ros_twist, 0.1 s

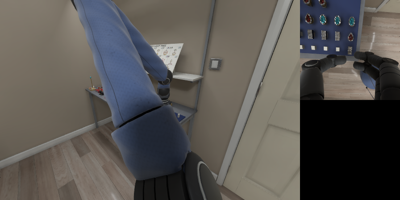R 200 -781 808, -4 -7 -100, -90 44 0, 18, tips 0 -21 158, 15 19 160, -15 20 160. Base. Head -72 22. Camera 82 -95 1284, 28 -88 -39, -95 -31 0

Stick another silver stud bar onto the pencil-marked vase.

twist: {linear: {x: -0.010, y: -0.036, z: -0.101}, angular: {x: 0.00, y: 0.00, z: 0.00}}
gripper: {position: 0.018}
thumb: {thumb_x: 0.000, thumb_y: 0.000, thumb_z: 0.000}
index: {index_x: 0.000, index_y: 0.000, index_z: 0.000}
middle: {middle_x: 0.000, middle_y: 0.000, middle_z: 0.000}
cmd_vel: {linear: {x: 0.000, y: 0.000}, angular: {z: 0.00}}
head: {pan: 0.00, tilt: 0.00}
